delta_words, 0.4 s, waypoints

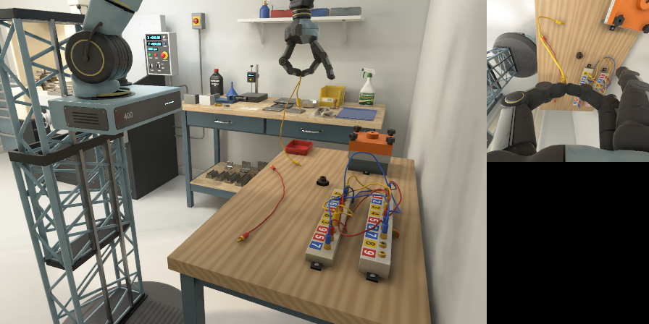R 200 107 1142, 4 99 -16, 95 -9 -30, 0, tips 0 -15 158, 30 95 177, 0 5 162, -30 94 177. Base. Camera 1350, 0 35 94, 100 0 0

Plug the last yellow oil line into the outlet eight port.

R left 35 down 38 near 52 cw 9 tipright 1t500507496i500499500m500487491r500500500 B500500500
